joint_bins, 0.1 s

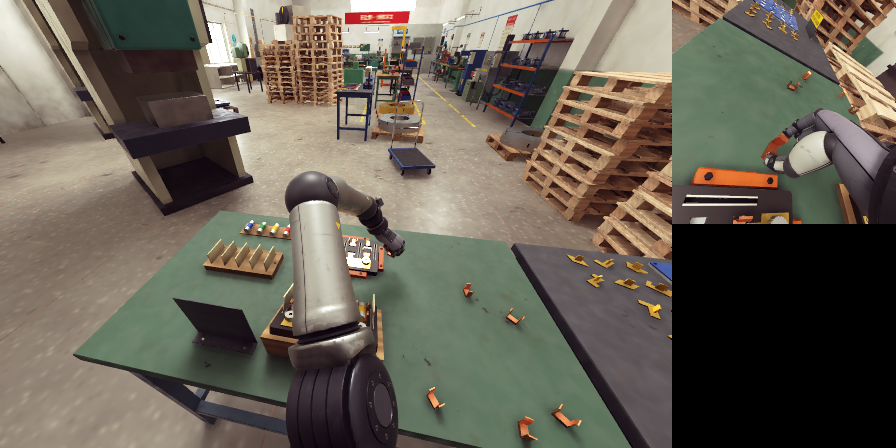R joints 143 53 -84 80 -5 -51 128, -28 -644 924, -7 -26 -96, -89 45 -5, 12, tips 13 22 105, 14 56 106, 6 38 53, -8 36 47. Torso joints 771. Base. Head -80 38. Camera 64 -88 1456, 14 -78 -62, -98 -17 0

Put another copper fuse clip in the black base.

126 127 135 126 124 138 123 0 128 128 128 128 128 128 128 128 128 128 128 128 128 128 128 128 128 128
